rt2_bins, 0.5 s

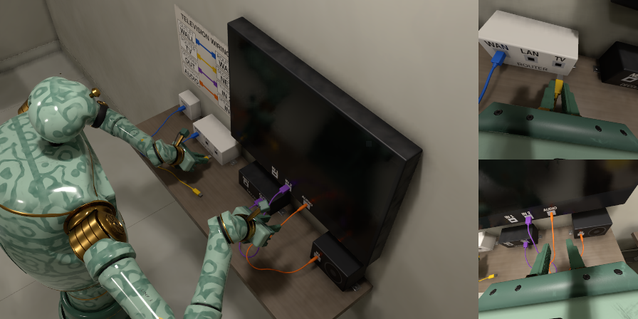R 491 -314 1047, 76 15 -64, 20 -98 0, 31. L 500 146 857, 76 8 -65, 10 -100 0, 14. Base. Camera 55 -926 2169, 32 58 -75, 87 -50 -1

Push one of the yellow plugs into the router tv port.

0 128 128 128 128 128 128 184 132 130 127 128 128 135 255 128 128 128
